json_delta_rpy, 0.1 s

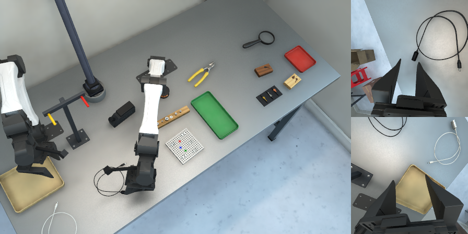R 260 -304 117, 31 1 -95, 71 -67 22, 75. L 463 -122 62, 20 -37 -91, -78 50 -37, 41. Camera 807 -270 1407, -32 32 -89, 58 81 8

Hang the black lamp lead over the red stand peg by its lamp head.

{"left": {"position": {"x": 0.2, "y": -0.6, "z": 0.1}, "rotation": {"roll": -0.2, "pitch": 0.0, "yaw": 0.2}, "grip": 0.49}}
